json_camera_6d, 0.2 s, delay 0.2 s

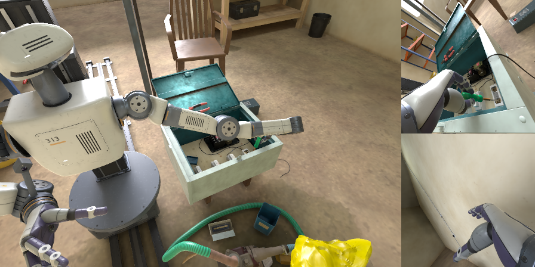R -207 180 365, 100 2 -7, -8 36 -93, 96, tips 15 -12 123, 21 106 124, 4 106 125, -13 107 122, -28 104 102. L 310 33 1087, -24 71 66, 63 63 -46, 9, tips 15 -33 125, 23 -54 124, 6 -60 125, -10 -43 56, -22 -41 51. Base. Camera 1200, -2 -70 -71
{"right": {"position": [-0.207, 0.180, 0.365], "rotation": [-0.008, -0.932, -0.363, -0.075, 0.363, -0.929], "gripper": 0.096, "thumb": [0.015, -0.012, 0.123], "index": [0.021, 0.106, 0.124], "middle": [0.004, 0.106, 0.125], "ring": [-0.013, 0.107, 0.122], "little": [-0.028, 0.104, 0.102]}, "left": {"position": [0.310, 0.033, 1.087], "rotation": [0.743, -0.305, 0.596, 0.626, 0.632, -0.457], "gripper": 0.009, "thumb": [0.015, -0.033, 0.125], "index": [0.023, -0.054, 0.124], "middle": [0.006, -0.060, 0.125], "ring": [-0.010, -0.043, 0.056], "little": [-0.022, -0.041, 0.051]}, "base": [0.000, 0.000, 0.000]}

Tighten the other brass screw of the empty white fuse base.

{"right": {"position": [-0.207, 0.180, 0.365], "rotation": [-0.008, -0.932, -0.364, -0.075, 0.363, -0.929], "gripper": 0.096, "thumb": [0.015, -0.012, 0.123], "index": [0.021, 0.106, 0.124], "middle": [0.004, 0.106, 0.125], "ring": [-0.013, 0.107, 0.122], "little": [-0.028, 0.104, 0.102]}, "left": {"position": [0.312, 0.034, 1.086], "rotation": [0.744, -0.304, 0.596, 0.625, 0.632, -0.458], "gripper": 0.000, "thumb": [0.014, -0.044, 0.122], "index": [0.022, -0.052, 0.123], "middle": [0.006, -0.052, 0.122], "ring": [-0.010, -0.043, 0.056], "little": [-0.022, -0.041, 0.051]}, "base": [0.000, 0.000, 0.000]}
